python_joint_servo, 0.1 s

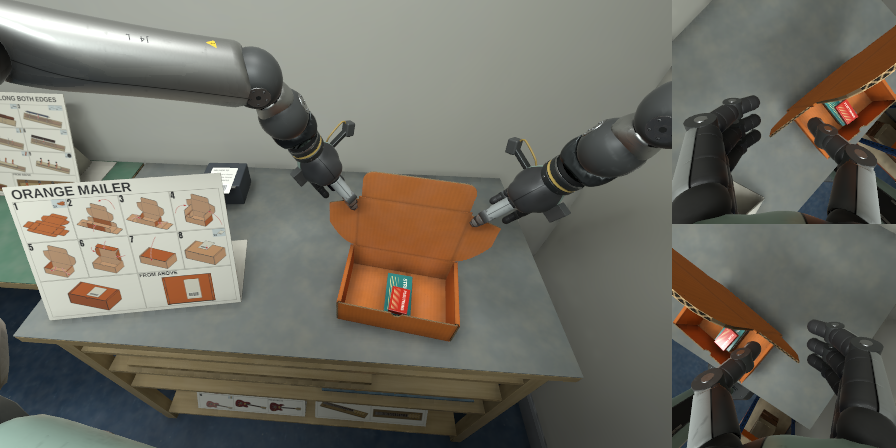R joints 108 44 -111 95 -53 11 -169, 643 -170 228, 28 35 -90, 70 -71 -5, 54, tips 0 -37 145, 23 35 146, 0 35 146, -23 36 146. L joints 117 36 -126 100 -41 11 -154, 636 129 226, 30 -33 -89, -67 -74 5, 55, tips 0 37 145, 23 -36 146, 0 -35 146, -23 -35 146. Torso joints 810. Base. Camera 133 19 687, 66 16 -73, 24 -97 0
right.servo_j([1.879, 0.764, -1.936, 1.662, -0.931, 0.189, -2.943])
right.gripper.move(0.054)
right.move_thumb(0.000, -0.037, 0.145)
right.move_index(0.023, 0.035, 0.146)
right.move_middle(0.000, 0.035, 0.146)
right.move_ring(-0.023, 0.036, 0.146)
left.servo_j([2.049, 0.628, -2.203, 1.742, -0.715, 0.184, -2.695])
left.gripper.move(0.055)
left.move_thumb(0.000, 0.037, 0.145)
left.move_index(0.023, -0.036, 0.146)
left.move_middle(0.000, -0.035, 0.146)
left.move_ring(-0.023, -0.035, 0.146)
torso.move(0.810)
base.move(0.000, 0.000, 0.000)

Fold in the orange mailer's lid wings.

right.servo_j([1.844, 0.740, -1.935, 1.669, -0.905, 0.151, -2.923])
right.move_thumb(0.000, -0.036, 0.145)
left.servo_j([2.010, 0.596, -2.197, 1.737, -0.696, 0.146, -2.677])
